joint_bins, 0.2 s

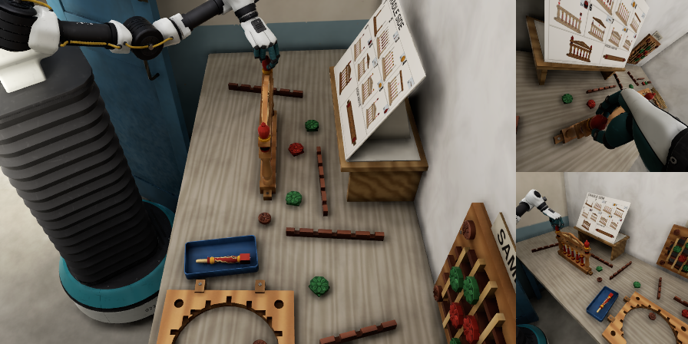R joints 56 -7 42 -42 -96 83, 632 -263 242, -1 -1 -100, 13 -99 0, 25, tips 16 26 125, 24 66 125, 6 66 125, -10 43 56, -22 42 51. Torso joints 448. Base. Camera 42 -1302 1024, 31 61 -73, 86 -51 -6

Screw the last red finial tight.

107 130 171 136 145 70 59 128 116 131 129 133 129 128 132 129 128 128 128 128 128 128 128 128 128 128
